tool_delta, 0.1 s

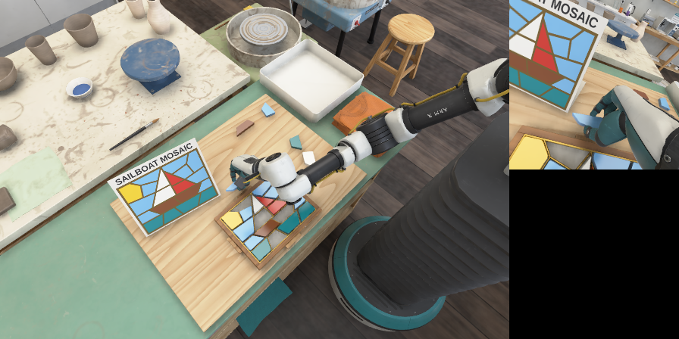R -68 857 434, -26 96 -14, -55 -3 83, 10, tips 16 28 124, 15 61 125, 6 45 63, -10 42 57, -22 41 51. Base. Camera 924, -1 87 49, 100 1 0

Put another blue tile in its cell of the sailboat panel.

R512454502497500510490t501515495i502486495m500500500r499501499l500501500 B500500500
